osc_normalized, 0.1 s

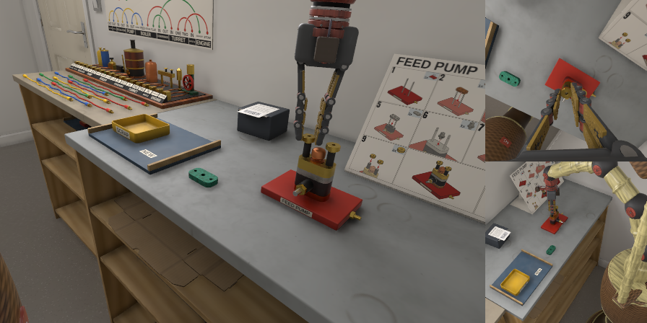R 681 68 1004, -1 0 -100, 79 -61 0, 22. Camera 312 -327 1194, 45 77 -45, 88 -48 6

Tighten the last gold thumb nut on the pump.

[0.000, 0.000, 0.000, 0.000, -0.002, -0.248, 0.51]
